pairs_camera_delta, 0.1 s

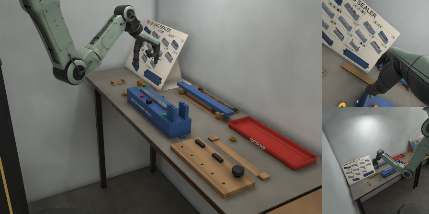R -65 -210 1612, -5 89 45, 86 -19 48, 53, tips 20 6 149, 19 104 150, 8 52 89, -13 48 80. Base. Camera 671, 2 -90 -43

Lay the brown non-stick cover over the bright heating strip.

position x=+6 y=-13 z=+29 rotation rx=-0.8 ry=+1.5 rz=-0.9 grip=-13 thumb thumb_x=+0 thumb_y=+10 thumb_z=+0 index index_x=+0 index_y=-11 index_z=+0 middle middle_x=+0 middle_y=+0 middle_z=+0 ring ring_x=+0 ring_y=+0 ring_z=+0
